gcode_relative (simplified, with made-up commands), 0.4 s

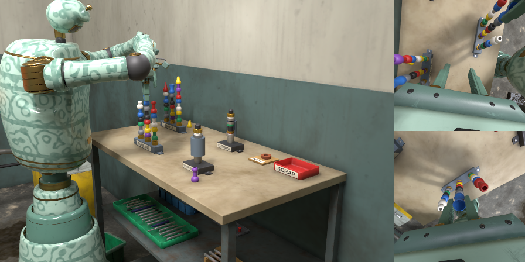R 377 88 1069, -1 0 -100, 25 -97 0, 25. L 375 282 1093, 17 -29 -94, -87 -50 0, 44. Base. Camera 539 -1540 1347, 3 97 -25, 100 -3 -1

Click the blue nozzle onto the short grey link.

T1 G91 G1 X0.6 Y0.4 Z-4.9 A-0.3 B0.4 C0.0 S0.1
